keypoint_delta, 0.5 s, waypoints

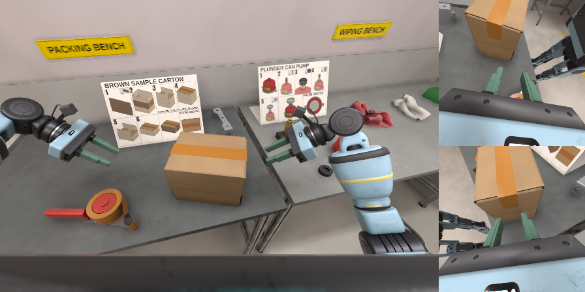R 159 398 360, -75 65 7, 10 0 100, 39. L -324 380 336, 77 64 -7, -8 -2 -100, 39. Base. Head 0 45. Camera 595, 0 71 71, 100 0 0

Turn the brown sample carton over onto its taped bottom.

R500501500500499500500499500 L593517566495502496498502496 B500500500 E500495
